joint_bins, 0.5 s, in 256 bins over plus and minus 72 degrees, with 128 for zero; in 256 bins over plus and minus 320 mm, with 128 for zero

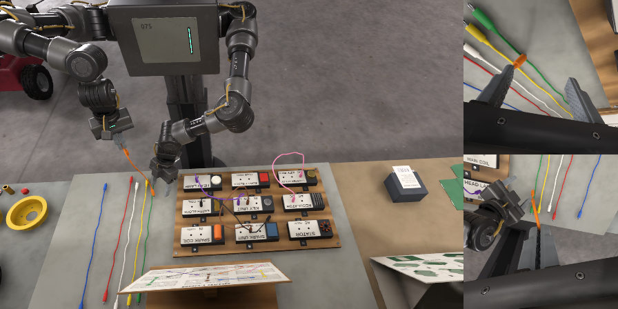R joints 118 21 -112 115 -69 19 -23, 469 -145 349, 0 0 -100, 43 -90 0, 3. L joints 75 -2 -115 91 -46 -33 131, 465 -79 72, 30 -30 -91, 70 71 0, 70. Torso joints 905. Base. Camera 1060 174 1032, -61 3 -79, 5 100 0

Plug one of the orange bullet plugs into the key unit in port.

128 127 126 128 130 127 129 1 128 128 128 129 128 128 128 163 128 128 128 128
